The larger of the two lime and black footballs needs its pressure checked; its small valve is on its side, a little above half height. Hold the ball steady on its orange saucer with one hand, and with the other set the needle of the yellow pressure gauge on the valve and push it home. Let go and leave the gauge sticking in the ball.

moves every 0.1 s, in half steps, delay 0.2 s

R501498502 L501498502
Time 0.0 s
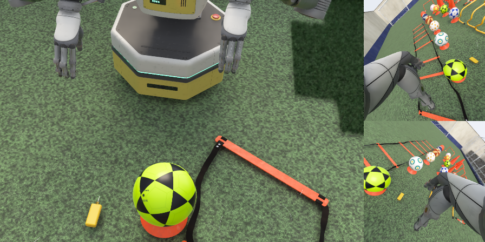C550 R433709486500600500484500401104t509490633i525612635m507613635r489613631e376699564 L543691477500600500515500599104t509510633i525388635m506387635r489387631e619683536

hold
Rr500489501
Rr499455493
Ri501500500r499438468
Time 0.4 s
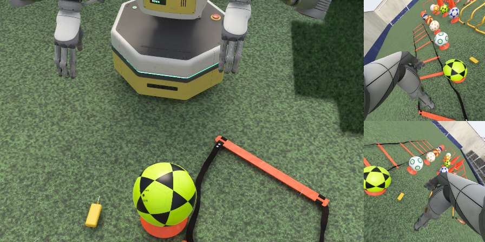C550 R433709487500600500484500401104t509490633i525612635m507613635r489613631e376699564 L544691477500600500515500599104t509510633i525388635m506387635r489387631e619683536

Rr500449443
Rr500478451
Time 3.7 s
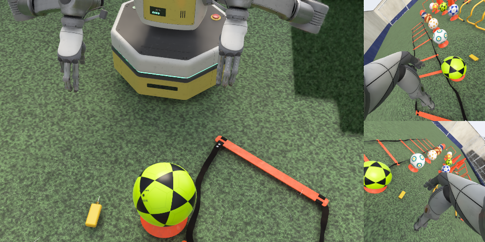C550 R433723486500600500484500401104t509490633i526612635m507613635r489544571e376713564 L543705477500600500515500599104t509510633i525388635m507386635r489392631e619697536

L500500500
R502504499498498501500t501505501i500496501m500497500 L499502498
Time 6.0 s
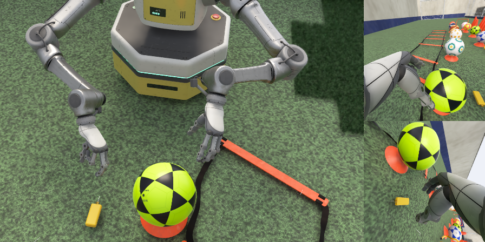C550 R437804452471585455575492435072t511507634i526595635m507595635r489544571e385754563 L525767449451584475468509594104t509510633i525388635m507386635r489392631e614748533

R500586473486472516500 L485560478494486519500
R500574478487476515500 L488550484494488516500
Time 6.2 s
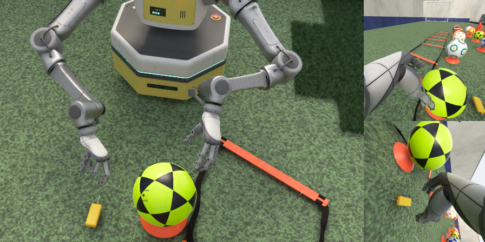C550 R437814448471581449582494444072t511507634i526595635m507595635r489544571e388757562 L523775446447579471462508592104t509510633i525388635m507386635r489392631e611756535

R500556482490482512500 L489536487496492511500
R500536487492488506500 L493524490496494506500e485522505
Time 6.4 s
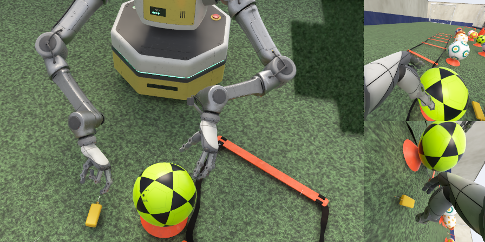C550 R438823445472576442588497453072t511507634i526595635m507595635r489544571e392761560 L521781443443575466457507590104t509510633i525388635m507386635r489392631e608763536

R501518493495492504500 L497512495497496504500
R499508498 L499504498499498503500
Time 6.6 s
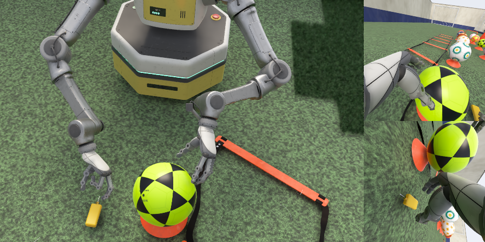C550 R438830443473573437592499460072t511507634i526595635m507595635r489544571e396763559 L520786441441572464454506588104t509510633i525388635m507386635r489392631e605768538

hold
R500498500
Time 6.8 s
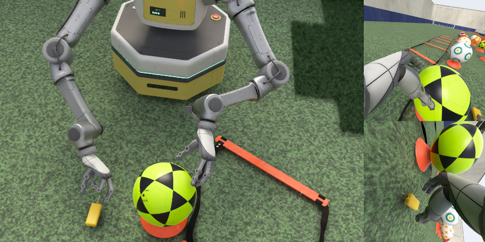C550 R438832442474571435593500463072t511507634i526595635m507595635r489544571e397764558 L519787440440571462452507588104t509510633i525388635m507386635r489392631e604769538

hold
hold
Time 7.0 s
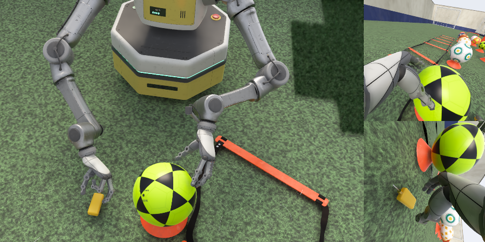C550 R438833442474571434593500463072t511507634i526595635m507595635r489544571e398764558 L519787440440570462452506587104t509510633i525388635m507386635r489392631e604769538

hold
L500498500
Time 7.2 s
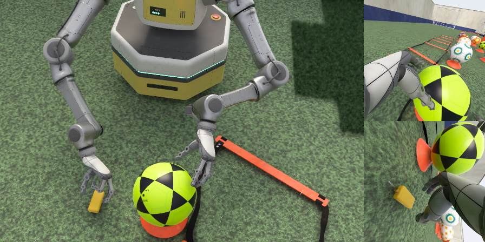C550 R438833442474571435593500463072t511507634i526595635m507595635r489544571e398764558 L519787440440570462452506587104t509510633i525388635m507386635r489392631e604769538

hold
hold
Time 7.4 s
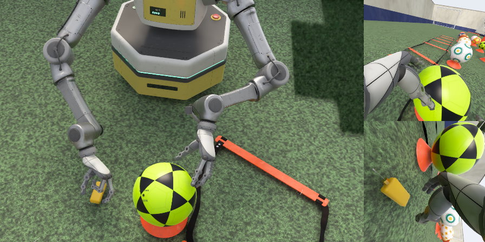C550 R438833442474571435593500463072t511507634i526595635m507595635r489544571e398764558 L519787440440570462452506587104t509510633i525388635m507386635r489392631e604769538

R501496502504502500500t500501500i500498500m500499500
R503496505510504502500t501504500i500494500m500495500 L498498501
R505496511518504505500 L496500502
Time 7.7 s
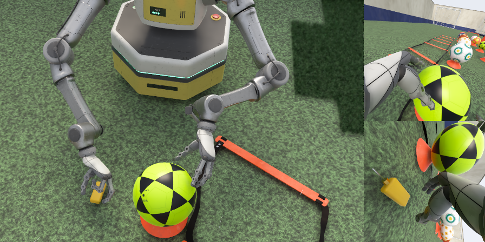C550 R438833442474571435593500463072t511507634i526595635m507595635r489544571e398764558 L519787440440570462452506587104t509510633i525388635m507386635r489392631e604769538

R506496517528504507500t501504500i500496500m500495500 L495502503
R505496524529500506500t500499500i500499500m500499500 L495504503
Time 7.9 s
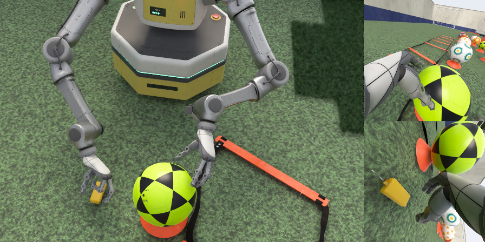C550 R438833442472573437592502462068t512508634i526592635m507593635r489544571e398762557 L519787440440570462452506587104t509510633i525388635m507386635r489392631e604769538

R501500530528496502500t500501500i500499500m500499500r500500499e515406457 L495504503
R500506531523492498500m500498500r501500500e516420465 L494504501
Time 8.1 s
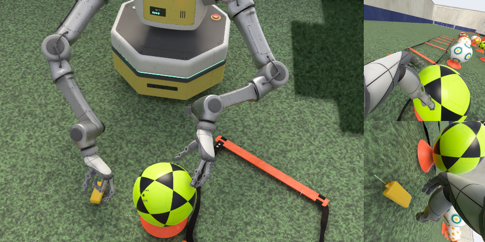C550 R439833444470578444592508461063t512511634i526589635m507590635r489544571e398755553 L518788440440570462452506587104t509510633i525388635m507386635r489392631e604770538

R497504526517492494500m500499500e516438474 L495504498
R498510523514492491500t500501500i500499500m500499500r500500499e514466484 L495504498
